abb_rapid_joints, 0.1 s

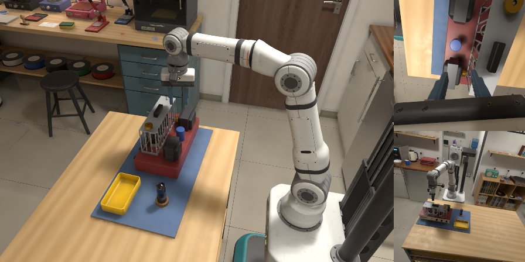R joints 16 15 79 0 86 -117, 552 -139 1075, -1 -1 -100, 98 19 -1, 42. Torso joints 339. Base. Camera 315 731 1698, 14 -75 -65, -98 -21 2
MoveAbsJ [15.6,15.0,78.9,-0.4,86.4,-116.6], vmax, fine, tool0;
g_MoveTo 41.7;
Set_torso [339.4];
Set_base [0.0,0.0,0.0];

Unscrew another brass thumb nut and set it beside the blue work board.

MoveAbsJ [13.8,15.4,77.9,-0.4,87.0,-104.9], vmax, fine, tool0;
Set_base [0.2,0.0,0.0];
